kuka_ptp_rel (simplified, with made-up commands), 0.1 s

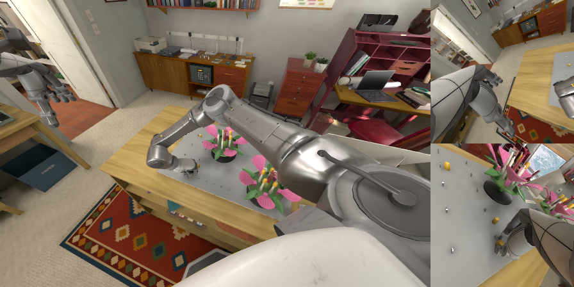R joints 84 17 -110 70 -93 88 -13, 549 -79 31, 0 0 -100, -9 -100 0, 4, tips 16 35 135, 17 63 136, 7 47 80, -11 43 71. L joints 79 65 -45 129 73 -99 76, 587 194 483, 0 0 -100, -100 0 0, 104, tips 9 10 133, 25 -112 135, 6 -113 135, -11 -113 131. Torso joints 837. Base. Head -25 47. Camera 129 -32 695, 62 -29 -73, -42 -91 0

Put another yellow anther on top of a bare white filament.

R: PTP_REL {A1 0.06, A2 0.03, A3 0.03, A4 0.02, A5 0.03, A6 0.04, A7 -0.04}
R: GRIP(0.0)
R: SET_thumb({thumb_x 0.5, thumb_y 7.7, thumb_z -4.6})
R: SET_index({index_x 1.3, index_y -6.9, index_z -4.4})
